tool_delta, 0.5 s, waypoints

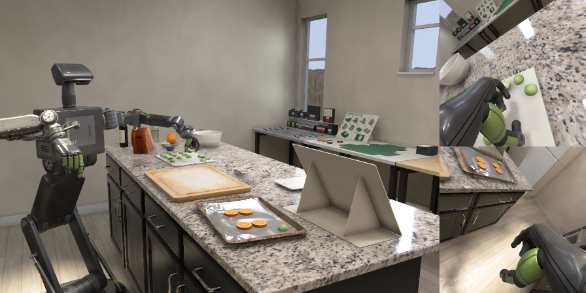R -555 363 1411, -1 100 0, 83 0 -55, 30, tips 15 15 125, 15 78 125, 7 44 74, -9 41 66, -21 39 60. L -169 469 2321, 0 100 -1, -68 0 -73, 29, tips 16 -17 107, 16 -78 107, 6 -43 74, -9 -40 66, -21 -39 59. Base. Camera 534, 0 18 98, 100 0 0

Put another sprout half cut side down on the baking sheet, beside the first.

R500499500500500500499t500500500i500500500m500500499r500500500l500500499 L383430518500499471499t500500500i500500500m500500500l499500500 B500500500
